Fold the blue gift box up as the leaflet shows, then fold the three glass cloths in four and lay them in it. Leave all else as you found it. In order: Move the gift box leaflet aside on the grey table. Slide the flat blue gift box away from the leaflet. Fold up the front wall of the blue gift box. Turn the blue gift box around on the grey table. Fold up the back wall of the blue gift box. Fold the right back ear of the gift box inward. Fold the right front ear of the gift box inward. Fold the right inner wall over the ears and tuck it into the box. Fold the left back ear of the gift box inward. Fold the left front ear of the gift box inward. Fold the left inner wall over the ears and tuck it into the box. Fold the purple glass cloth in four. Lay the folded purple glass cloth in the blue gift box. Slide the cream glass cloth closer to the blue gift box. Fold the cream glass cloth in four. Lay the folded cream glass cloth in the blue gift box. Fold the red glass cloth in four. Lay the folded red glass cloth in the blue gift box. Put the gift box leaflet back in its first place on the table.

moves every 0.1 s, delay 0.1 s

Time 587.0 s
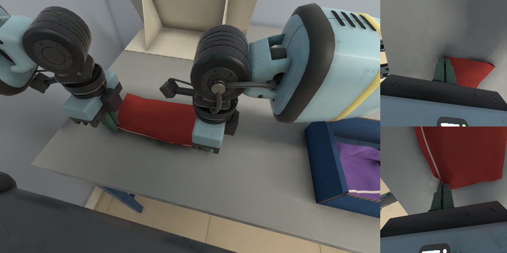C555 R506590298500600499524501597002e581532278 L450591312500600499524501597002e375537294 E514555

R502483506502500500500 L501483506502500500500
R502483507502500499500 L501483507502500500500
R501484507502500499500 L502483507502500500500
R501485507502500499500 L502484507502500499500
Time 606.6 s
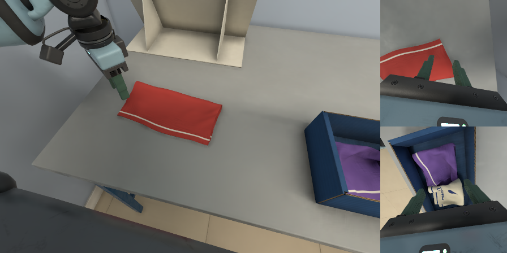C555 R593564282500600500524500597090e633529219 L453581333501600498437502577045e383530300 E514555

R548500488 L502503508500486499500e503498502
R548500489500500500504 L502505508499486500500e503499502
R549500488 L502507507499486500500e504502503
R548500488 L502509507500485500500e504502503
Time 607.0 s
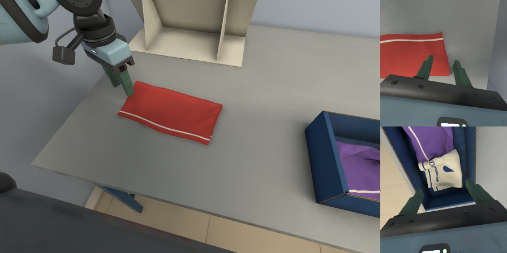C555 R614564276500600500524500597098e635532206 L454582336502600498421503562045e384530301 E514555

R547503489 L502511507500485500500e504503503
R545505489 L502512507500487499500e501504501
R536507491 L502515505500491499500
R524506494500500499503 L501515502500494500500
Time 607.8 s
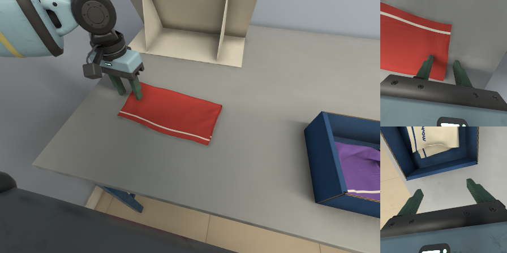C555 R641567269500600500524500597101e636535196 L455591340503600499408504538045e386533302 E514555

L500500500
L500502500
L500504500
L500504500
L501504499
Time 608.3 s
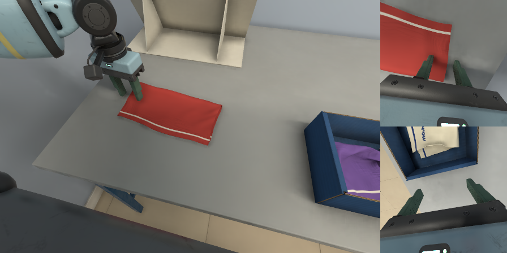C555 R641567269500600500524500597101e636535196 L455592340503600499408504539045e386534302 E514555

L502504499
L503505499500500500495
L504505498
L505504498499500500490
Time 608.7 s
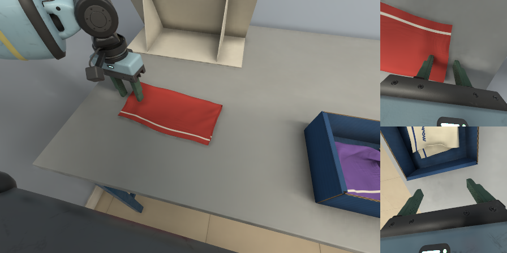C555 R641567269500600500524500597101e636535196 L456593340503600499408503538041e387534303 E514555

L503504498
L502504499500500500494
L503504498
L503504498500500500494
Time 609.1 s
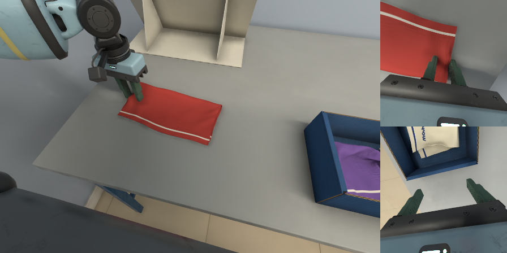C555 R641567269500600500524500597101e636535196 L457593340504600499408504538028e387534303 E514555

L503504498
L502504499500500501494
L503504499
L503504498500500500493
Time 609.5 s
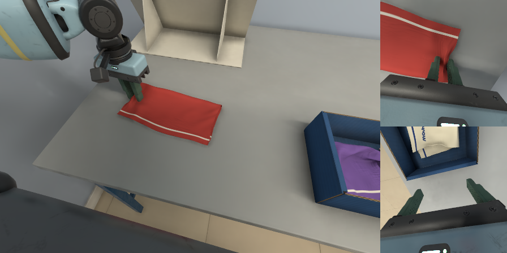C555 R641567269500600500524500597101e636535196 L458593339504600499408504538018e388534304 E514555

L503504498
L503505498500501500493
L503504498
L502504499499500501495
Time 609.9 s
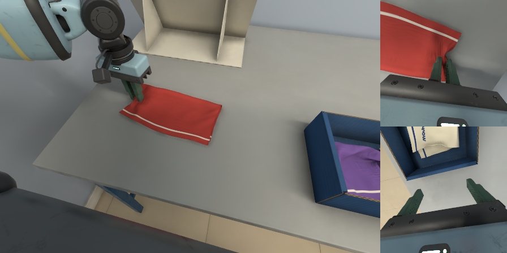C555 R641567269500600500524500597101e636535196 L460593339504600499408504539010e389534304 E514555

L501505499499500501495
L500505499500500500495
L500504499
hold
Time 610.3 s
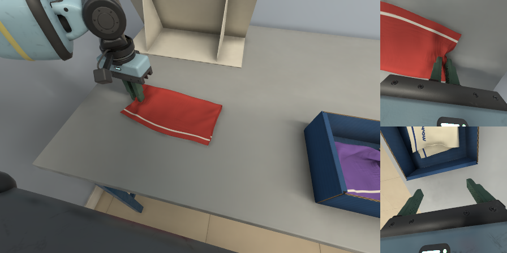C555 R641567269500600500524500597101e636535196 L460593338504600499408504539010e389534304 E514555

L500505500
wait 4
L500498500500500501500
L501496499500500502500
L502492498501500503500
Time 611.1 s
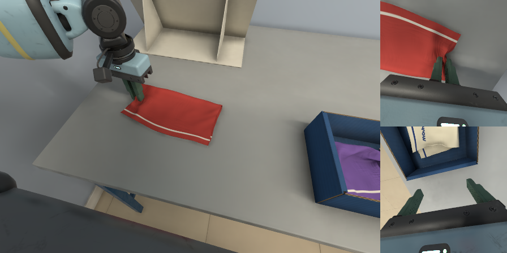C555 R641567269500600500524500597101e636535196 L460592338503600499408503539008e389534304 E514555

L502486498501500504500
L502483498501500504500
L503484499501500504500
L502487499501500503500
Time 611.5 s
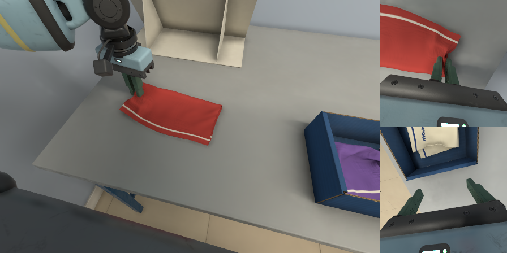C555 R641567269500600500524500597101e636535196 L461586337498600501408497539008e392531305 E514555

L501491499501500502500
hold
L500499500
hold
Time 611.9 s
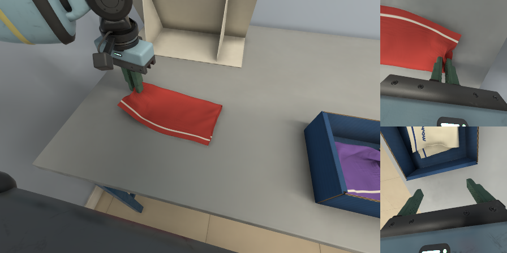C555 R641567269500600500524500597101e636535196 L462583337495600502408495539008e393529306 E514555

hold
L504496498501500503500
L509492497502500505500
L515489495503500507500
L517487493503500509500
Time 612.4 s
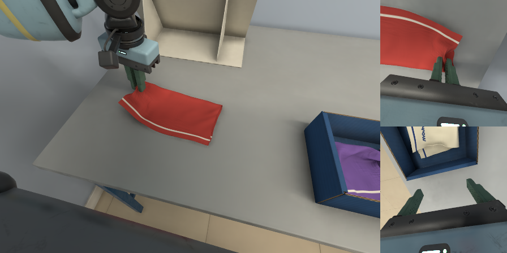C555 R641567269500600500524500597101e636535196 L464580336490599504408489538008e396528307 E514555

L518487493504500510500e531482508
L519487493504500511500e532483507
L520489492504500511500e534485506
L520492491504500511500e537483504
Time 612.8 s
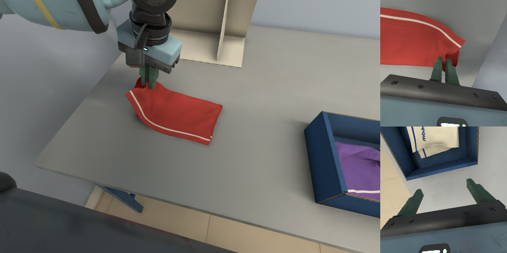C555 R641567269500600500524500597101e636535196 L472574333475596510411473537008e409521310 E514555

L520494492505500511500e540479501
L521496492505501511500e541478498
L521498491504501511500e541481496
L521500491504500511500e542489496
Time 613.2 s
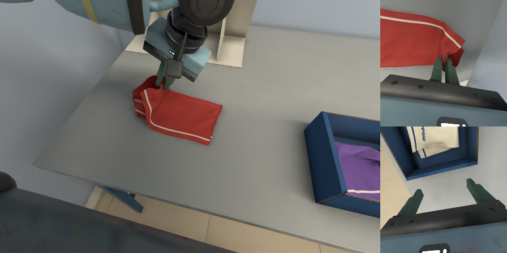C555 R641567269500600500524500597101e636535196 L481572329459590517418455535009e426512311 E514555

L522503491504500510500e542495496
L522506492504500510500e541496494
L521508492504500509500e541495491
L521508491503500508500e538500491
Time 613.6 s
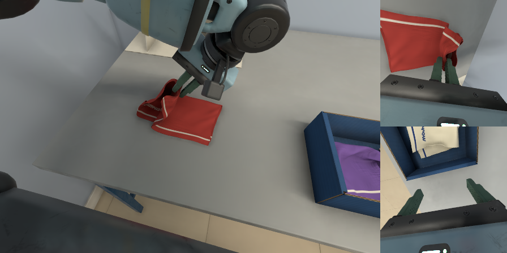C555 R641567269500600500524500597101e636535196 L491574326445581522426441531009e444509308 E514555

L516506493502500506500e530501492
L511504496502500505500e521500493
L505502498e512500496
Le503500499
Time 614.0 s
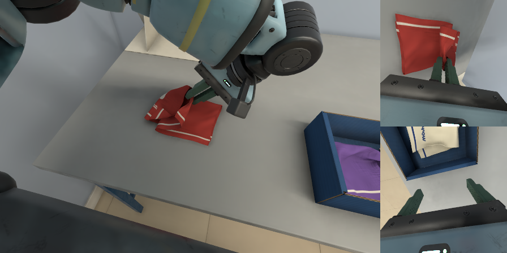C555 R641567269500600500524500597101e636535196 L497576323438574525431433529009e458509304 E514555

hold
hold
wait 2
L503503499
L507506497500500501500
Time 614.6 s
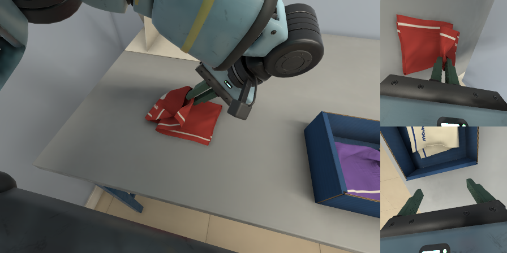C555 R641567269500600500524500597101e636535196 L497576323438574525431433529009e459509304 E514555

L510509496500500502500
L512511496501500502500
L512512495
L512513495500500501500
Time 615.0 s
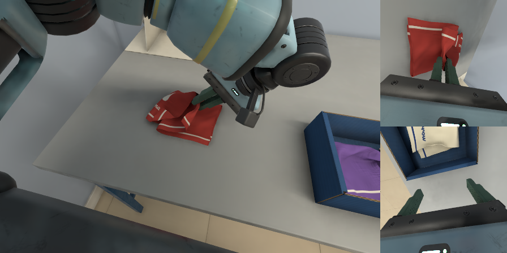C555 R641567269500600500524500597101e636535196 L501579322437573526433432528009e464512303 E514555

L511514496500500501500
L510515496
L508512497e507515501
L505508498e503515503
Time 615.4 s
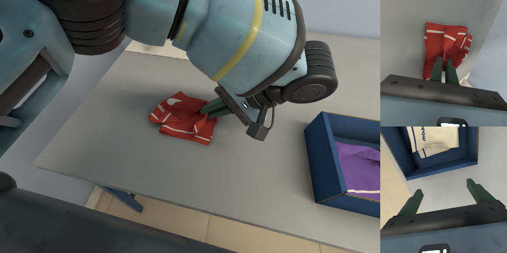C555 R641567269500600500524500597101e636535196 L506585320436572526434430528009e470517302 E514555

hold
L500501500
hold
hold
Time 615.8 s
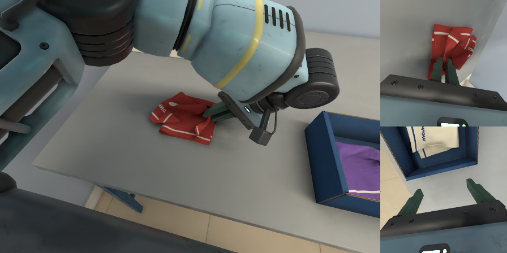C555 R641567269500600500524500597101e636535196 L507587319436572526434431528009e470520303 E514555

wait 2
L500500500499500497507
L500499500498500494510e492491502
L499499500497500491507
L499499500495500489509
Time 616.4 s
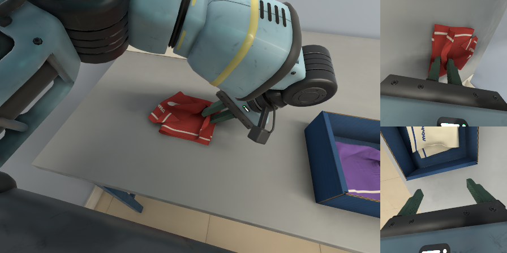C555 R641567269500600500524500597101e636535196 L507587319439575525431434529019e468519303 E514555

L499499501495500488500
L500499501495500488510
L502500500495500487500
L503501499495500487504
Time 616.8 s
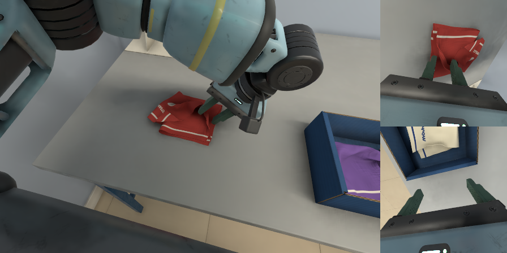C555 R641567269500600500524500597101e636535196 L507587319453586519421449533032e459517307 E514555

L504502498495500488500
L505502498495500488503e482501505
L505502498495500488500e483503505
L506502498495499488500e482505505
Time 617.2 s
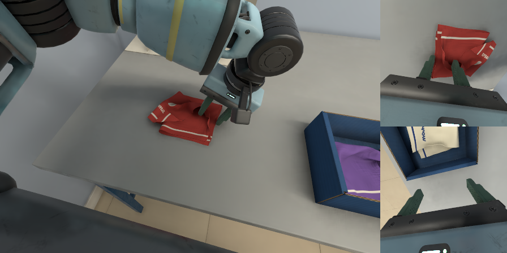C555 R641567269500600500524500597101e636535196 L509588318470595512413468537039e450518310 E514555

L509503496495499488500e484505504
L513501495495500488500
L516501494495500488500
L516501494495500488500
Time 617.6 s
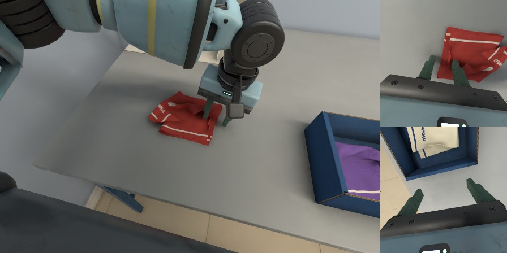C555 R641567269500600500524500597101e636535196 L513589317488599505408487538039e443520312 E514555

L512495495496500491500
L507488497498500495500
L503485498
L500483500
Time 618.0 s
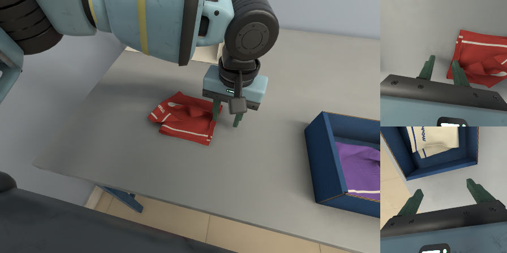C555 R641567269500600500524500597101e636535196 L518587315501600499408502538039e441522313 E514555

L498483501501500501500
L496484501501500502500
L492487502
L488491505
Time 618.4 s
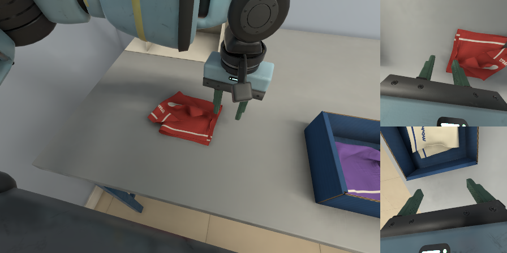C555 R641567269500600500524500597101e636535196 L517580315500600500408501538039e440519312 E514555

L485494506e486493499
L484495505e485493499
L484495505e484498500
L484495506e485499500
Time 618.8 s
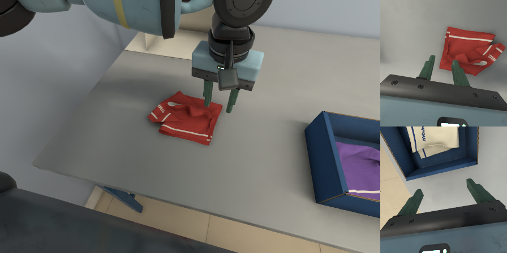C555 R641567269500600500524500597101e636535196 L511576317500600500408500538039e434516312 E514555

L484496506
L484496505
L484496505
L483495506
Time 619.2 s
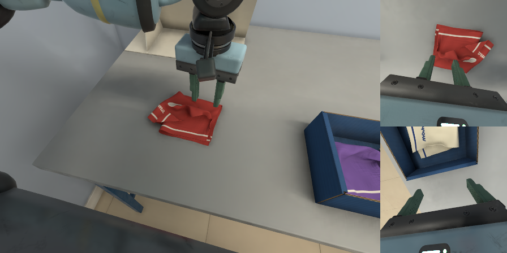C555 R641567269500600500524500597101e636535196 L504574319500600500408500538039e427516312 E514555

L484495505
L485496505
L488497504
L491498503
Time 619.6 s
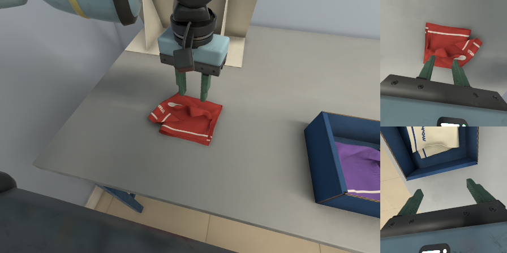C555 R641567269500600500524500597101e636535196 L497572322500600499408500538039e421516311 E514555

hold
hold
hold
hold
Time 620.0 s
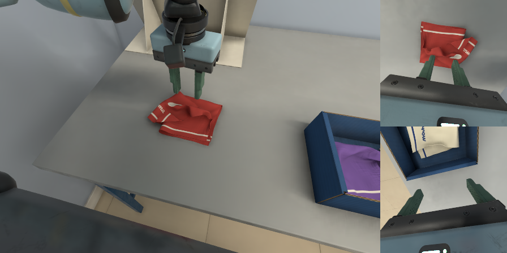C555 R641567269500600500524500597101e636535196 L495572322500600499408500538039e419516311 E514555

L501501499501504501500
L501502498501508501496
L502504497501513500500e502499500
L503504496502516500493
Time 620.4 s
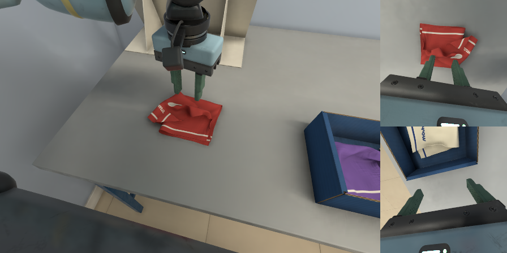C555 R641567269500600500524500597101e636535196 L495572322499600500411499546035e419516311 E514555

L504504495502516501500
L504504495502516501497
L503504496502517501500
L503504496502517501497
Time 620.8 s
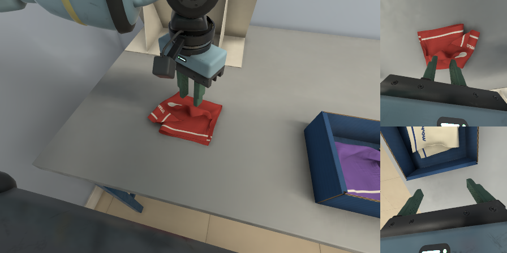C555 R641567269500600500524500597101e636535196 L497574320499600504426497567028e421516311 E514555

L503504496502517501500
L503504496502517501496
L504504496502516501500e504499500
L504505495502516500497
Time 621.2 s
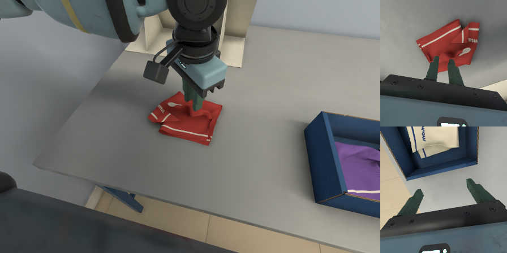C555 R641567269500600500524500597101e636535196 L498576318498600507446493584021e422518312 E514555

L504504495502517500500
L503504496502517501497
L503504496502516501500
L504504496502516501496
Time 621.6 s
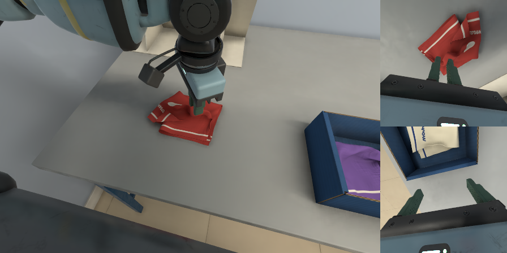C555 R641567269500600500524500597101e636535196 L500578316499599510469490594015e423518312 E514555

L504504496502517501500
L504504495502517501500e503499500
L504504496502516500500
L504504496502516500496
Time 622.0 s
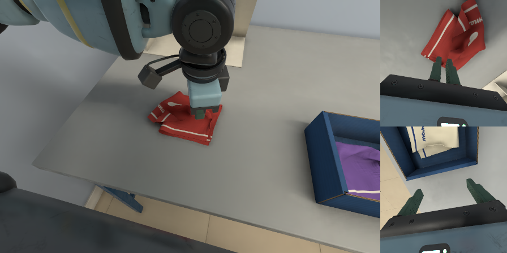C555 R641567269500600500524500597101e636535196 L502579314501599513494487599011e424519312 E514555

L503505495502517501500
L504505495502517501500
L504506495502517501500
L504509495501516500500
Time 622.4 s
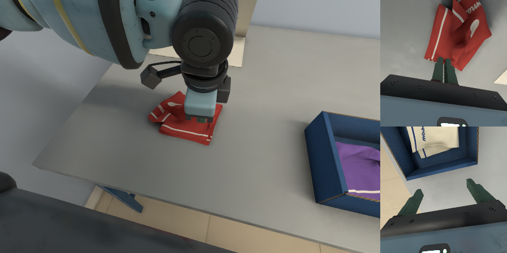C555 R641567269500600500524500597101e636535196 L503582312503599515519484597005e425520313 E514555

L504514496501513500500e501507502
L503518497500510500500e503506501
L502516498
L500512500
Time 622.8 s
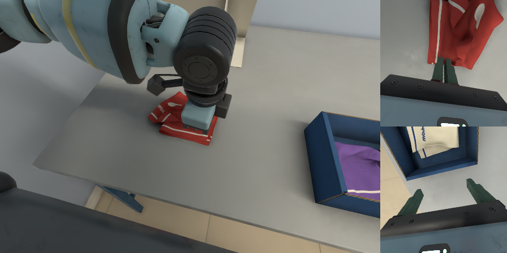C555 R641567269500600500524500597101e636535196 L505588310506599515537484592005e426523314 E514555

L499506500500500500500
L499502500
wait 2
L500501500
L500502500
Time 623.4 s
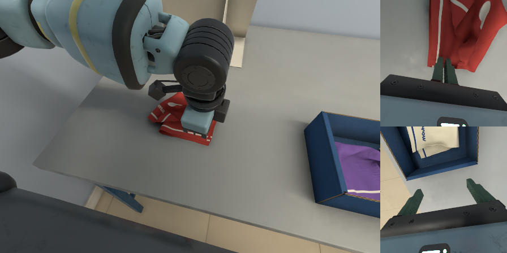C555 R641567269500600500524500597101e636535196 L505591310506599515537484591005e426525314 E514555

L500503501
L501504501
L501504501
L500504500500500500497
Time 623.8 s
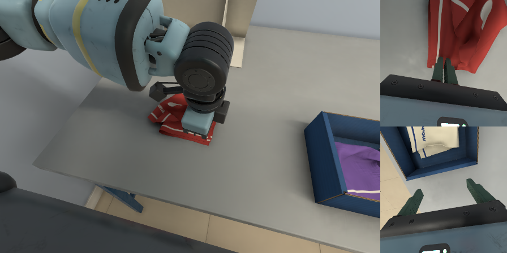C555 R641567269500600500524500597101e636535196 L505592311506599515537484591005e426526314 E514555

hold
L500504501500500500507
L500503502
L501503503498500501500
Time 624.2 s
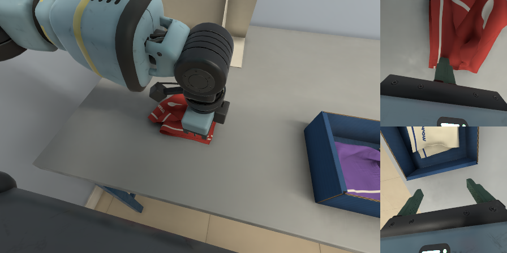C555 R641567269500600500524500597101e636535196 L505592311506599515537484591003e426526314 E514555

L501504503497500501506
L501503503498500501500
L501503503498500501506
L501503504498500501500
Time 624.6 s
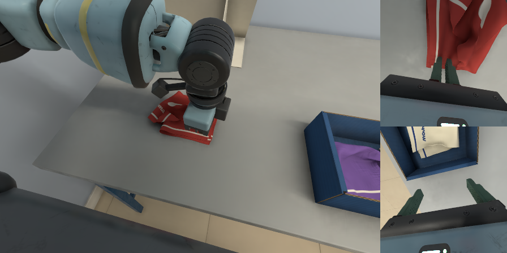C555 R641567269500600500524500597101e636535196 L505592312505599512537487592014e427526314 E514555

L501503503498500501505
L501503503
L501503503499500501506
L501504504
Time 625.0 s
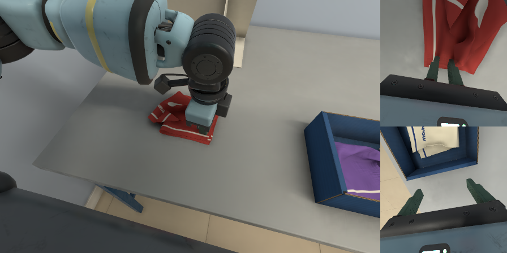C555 R641567269500600500524500597101e636535196 L506592313504600509537490592025e427527314 E514555

L501504503499500500506
L501503504
L501503503500501500505
L502503504500501501500
